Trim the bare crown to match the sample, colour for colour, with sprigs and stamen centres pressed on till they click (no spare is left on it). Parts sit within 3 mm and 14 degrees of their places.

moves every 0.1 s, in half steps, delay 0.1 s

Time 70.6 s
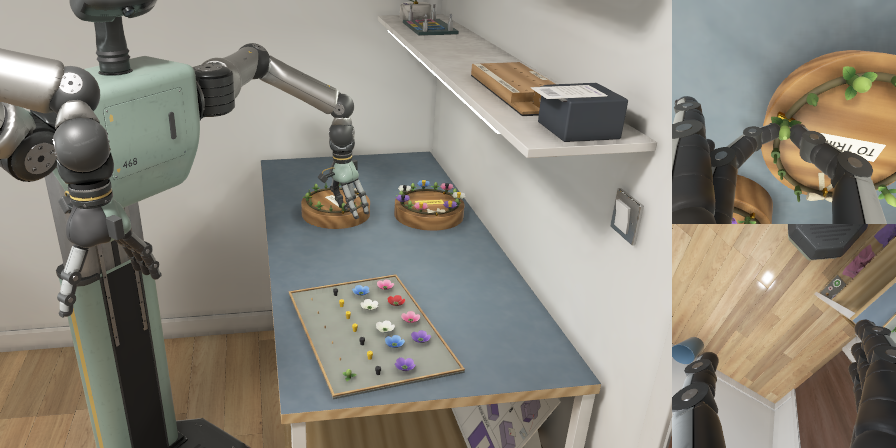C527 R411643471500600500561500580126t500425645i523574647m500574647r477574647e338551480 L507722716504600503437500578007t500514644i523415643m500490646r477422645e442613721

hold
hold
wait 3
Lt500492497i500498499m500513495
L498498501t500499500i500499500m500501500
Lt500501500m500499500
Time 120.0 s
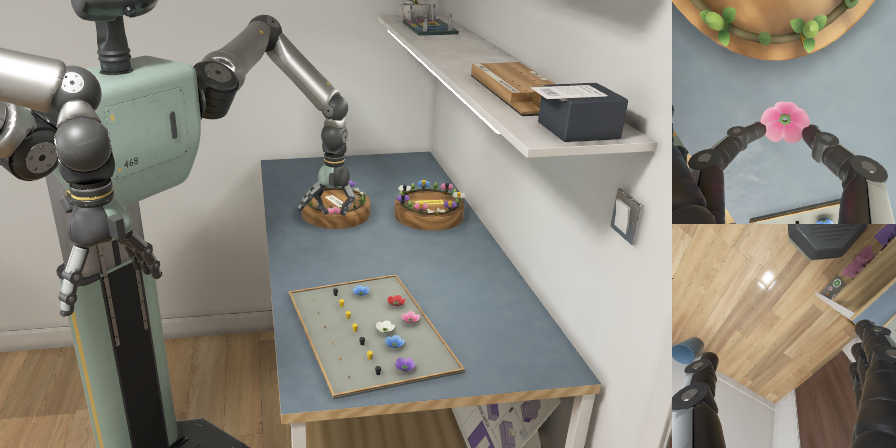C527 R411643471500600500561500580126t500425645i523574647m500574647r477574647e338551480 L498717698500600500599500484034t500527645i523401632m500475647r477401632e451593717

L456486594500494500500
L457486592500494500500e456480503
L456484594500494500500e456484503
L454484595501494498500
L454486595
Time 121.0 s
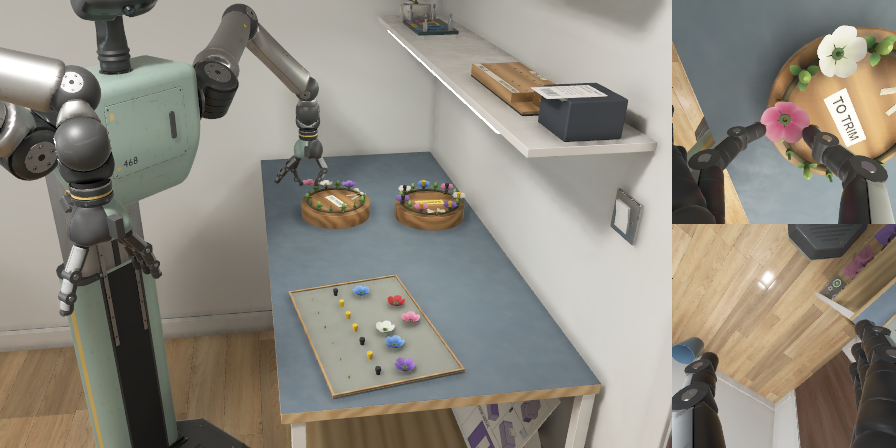C527 R411643471500600500561500580126t500425645i523574647m500574647r477574647e338551480 L479715744500600499600500493034t500527645i523401632m500475647r477401632e434586719

L498510499
hold
hold
hold
L496500499
L496504499
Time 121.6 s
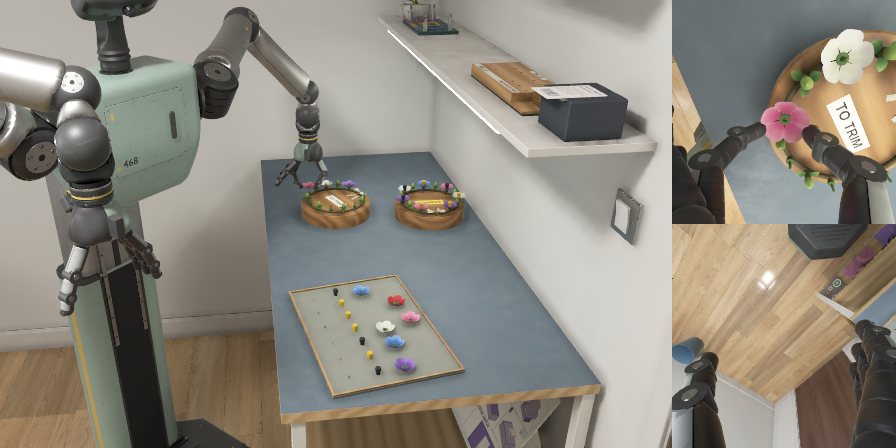C527 R411643471500600500561500580126t500425645i523574647m500574647r477574647e338551480 L479718744500600500600500493034t500527645i523401632m500475647r477401632e435588719

L496508499
L498508499
L498504499
hold
hold
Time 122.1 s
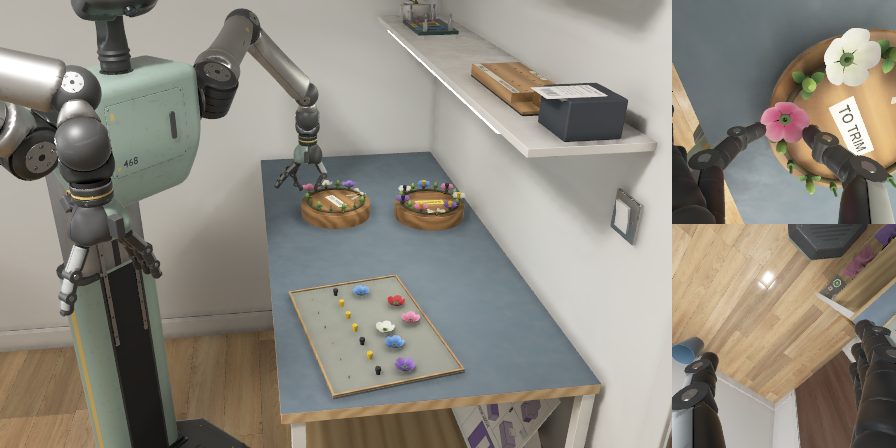C527 R411643471500600500561500580126t500425645i523574647m500574647r477574647e338551480 L479719744500600500600500493034t500527645i523401632m500475647r477401632e436589719

L498506499
L498512499
hold
L496500499
hold
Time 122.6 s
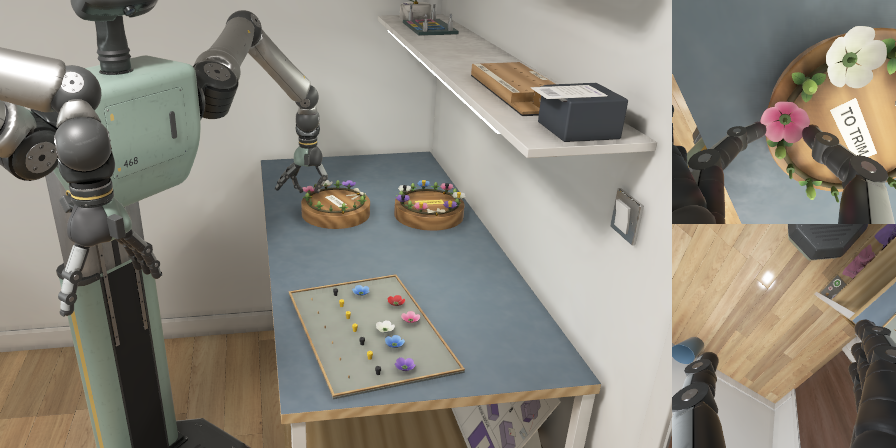C527 R411643471500600500561500580126t500425645i523574647m500574647r477574647e338551480 L479721744500600499600500493034t500527645i523401632m500475647r477401632e436590720

hold
L498500499t500499500
Lm500501500
Lt500501500m500499500
L496496499
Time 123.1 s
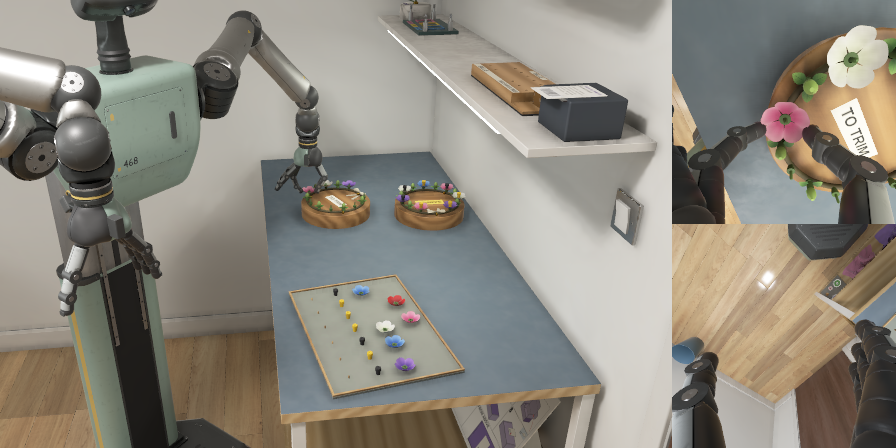C527 R411643471500600500561500580126t500425645i523574647m500574647r477574647e338551480 L479722744500600500600500493034t500527645i523401632m500475647r477401632e436591720

L496482499t500501500m500499500
L499468498t500502500m500498500
L502464484t500504500m500497500
L510468463500502500500t500504500i500499499m500495500r500499499
L518482434500504500500i500497498r500498498e495488497
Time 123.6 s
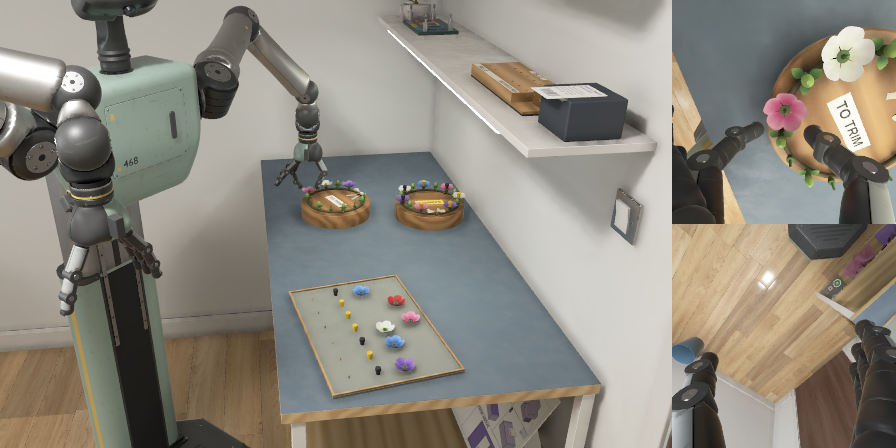C527 R411643471500600500561500580126t500425645i523574647m500574647r477574647e338551480 L479716742500600500600500493039t500529645i523401632m500473647r477401632e435587719

L526498412500504500500t500502500m500498500r500497498e502500501
L531506401500504500500i500498498e512506501
L531508401500504500500i500499499r500498499e525510500
L531510401500504500500e531516500
L531510399500504500500e535520501
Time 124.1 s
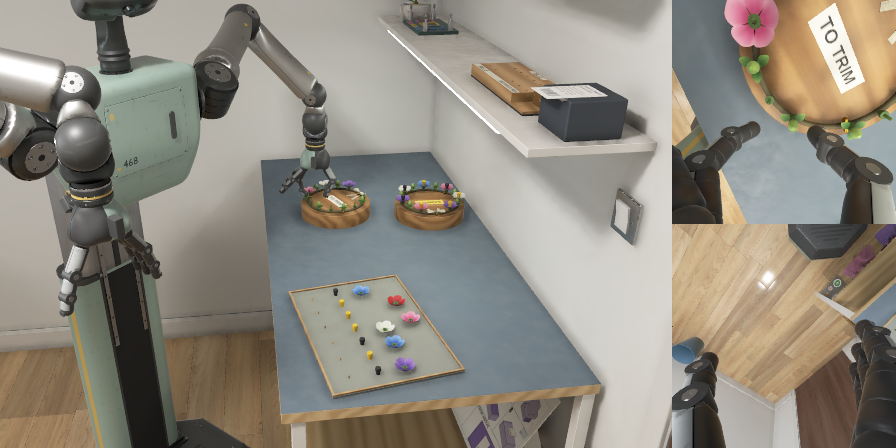C527 R411643471500600500561500580126t500425645i523574647m500574647r477574647e338551480 L486715719500600500599500489045t500532645i523398630m500469647r477398629e437586718

L531510401498504499500r500499499
L528508402498504499500
L529508400500504500500
L529508400500504500500
L529510398500504500500
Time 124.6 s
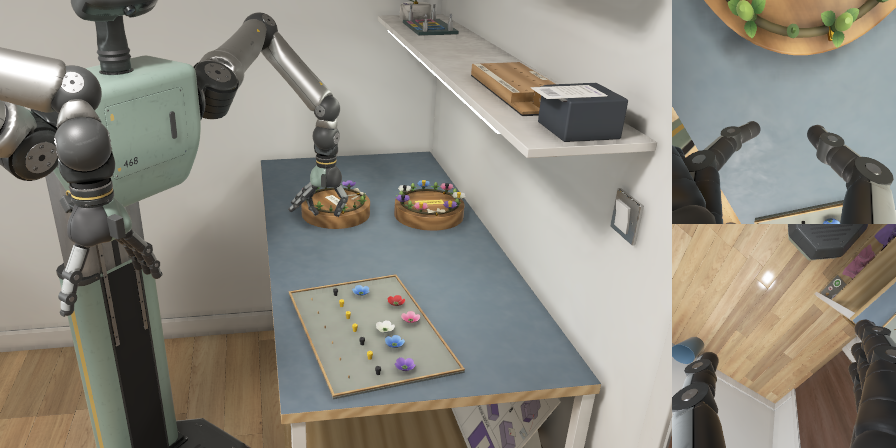C527 R411643471500600500561500580126t500425645i523574647m500574647r477574647e338551480 L494718691500600500599500486045t500532645i523398629m500469647r477399631e449592717

L529510398500504500500e569546481
L530508403500504500500e565548480
L530508403500504500500
L529510400500504500500
L529510400500504500500
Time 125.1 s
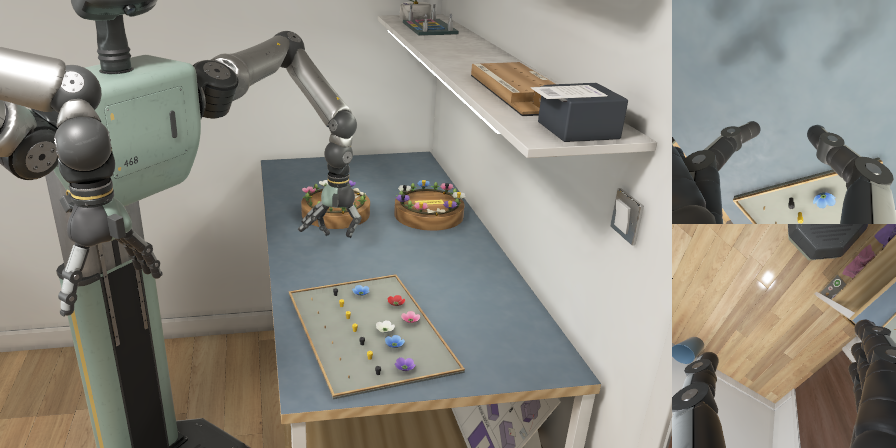C527 R411643471500600500561500580126t500425645i523574647m500574647r477574647e338550480 L503721663499600500598501482045t500532645i523398629m500469647r477399631e468604711

L531508401500504500500
L529508400500504500500
L528508402500504500500
L530508403
L526510410499504498500
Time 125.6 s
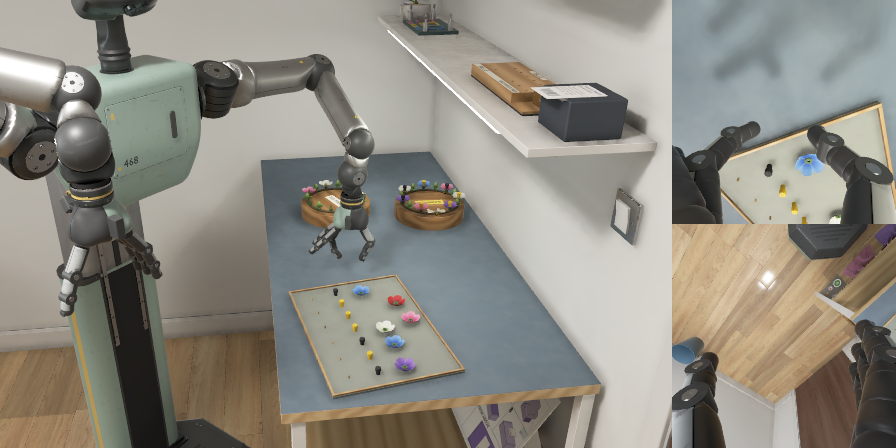C527 R411643471500600500561500580126t500425645i523574647m500574647r477574647e338551480 L511724635499600500598501478045t500532645i523398629m500469647r477399631e488617696

L522512419
L515516444500504500500
L509520465
L502512486
L499502498
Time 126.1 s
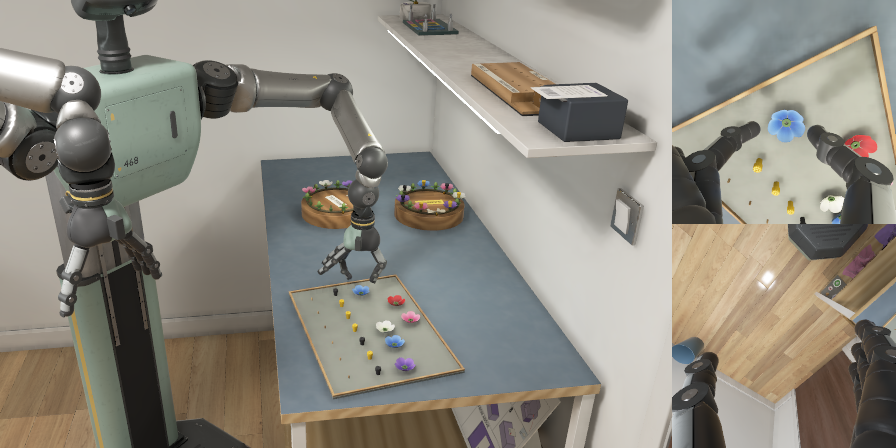C527 R411643471500600500561500580126t500425645i523574647m500574647r477574647e337551480 L517728616499600500597501476045t500532645i523398629m500469647r477399631e499625681

hold
hold
hold
hold
hold
L499500502
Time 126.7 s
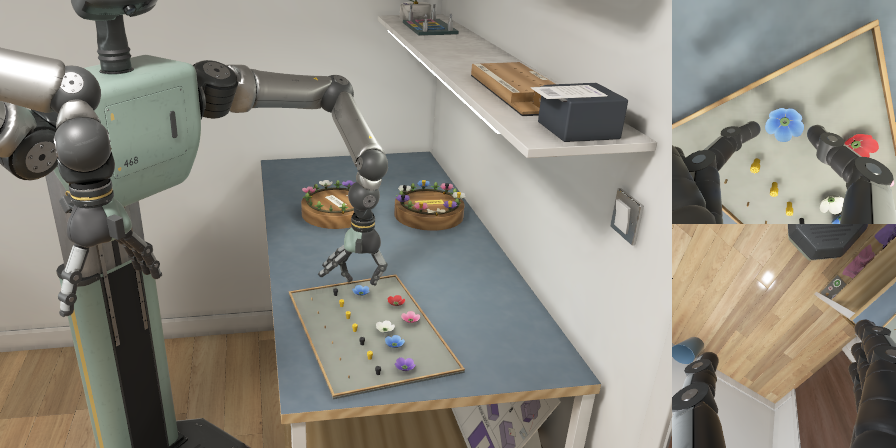C527 R411643471500600500561500580126t500425645i523574647m500574647r477574647e338551480 L517729616499600499597501475045t500532645i523398629m500469647r477399631e499625680

hold
hold
hold
L498518499500502500500
L498534501
L498528501
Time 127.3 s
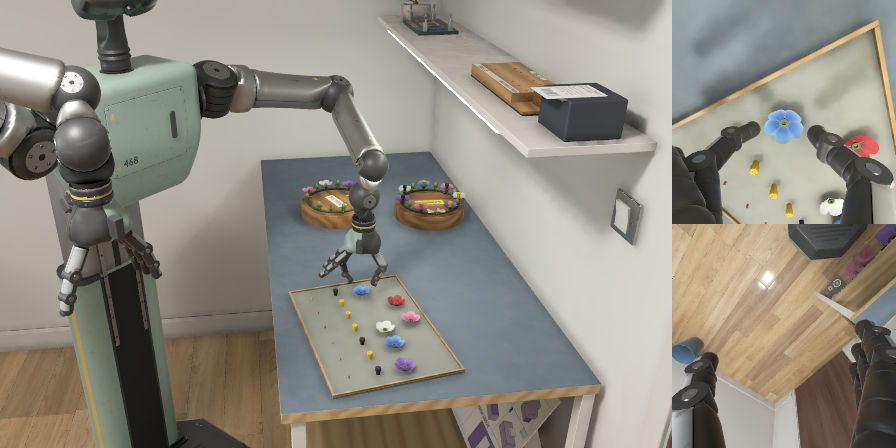C527 R411643471500600500561500580126t500425645i523574647m500574647r477574647e338551480 L517731616499600499597501475045t500532645i523398629m500469647r477399631e499626680

L498514499
L498506499
hold
hold
hold
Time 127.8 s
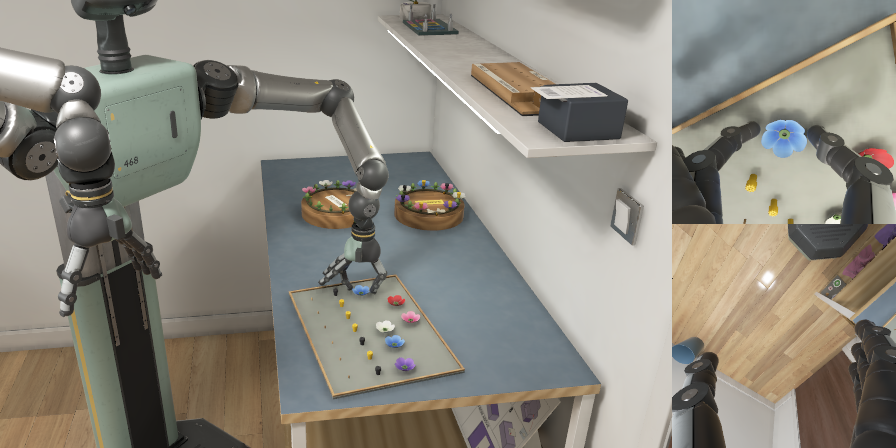C527 R411643471500600500561500580126t500425645i523574647m500574647r477574647e338551480 L517735616499600499597501475045t500532645i523398629m500469647r477399631e499628679

Lt500498500m500502500
Lt500495500m500506500
Lt500491500m500509500
Lt500495500m500506500
Lt500495500m500506500
Lt500499499i500501501m500502499r500499499
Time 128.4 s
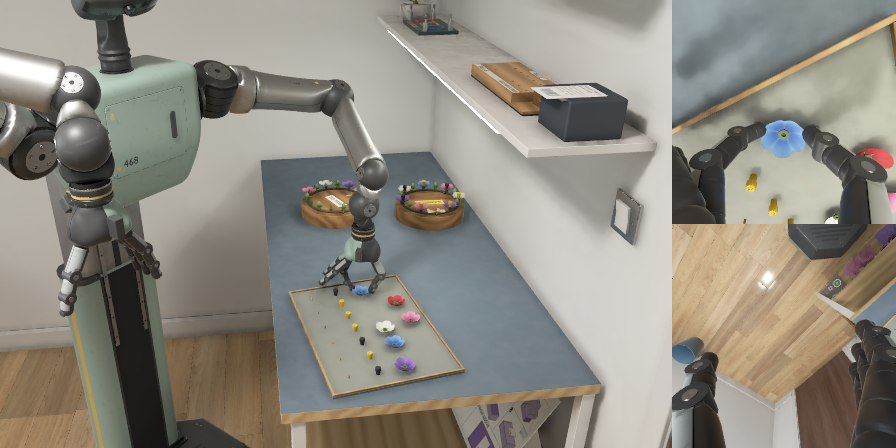C527 R411643471500600500561500580126t500425645i523574647m500574647r477574647e338551480 L517735616499600499597501475035t500527645i523398629m500475647r477399631e499628679

Li500502502
Lm500502499r500501500
Li500502502
hold
hold
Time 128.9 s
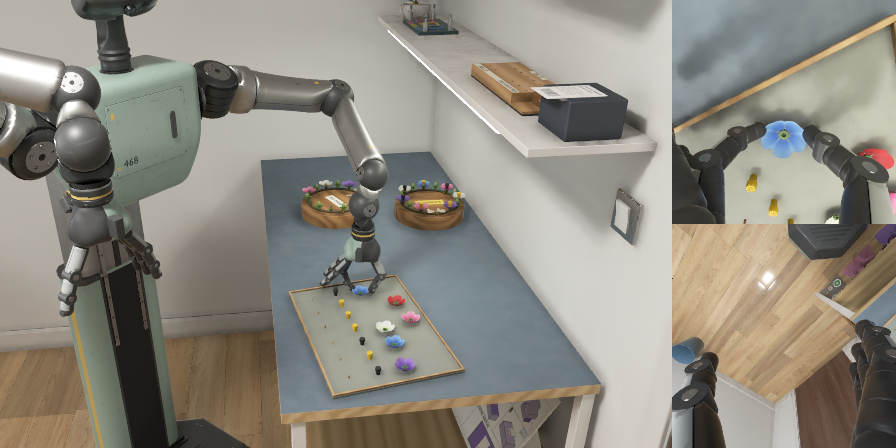C527 R411643471500600500561500580126t500425645i523574647m500574647r477574647e338551480 L517735616499600499597501475035t500528645i523400631m500475647r477403634e499628679

L498486499
L497474503
L494466515501494498500
L487462534500486500500
L477466564500482500500
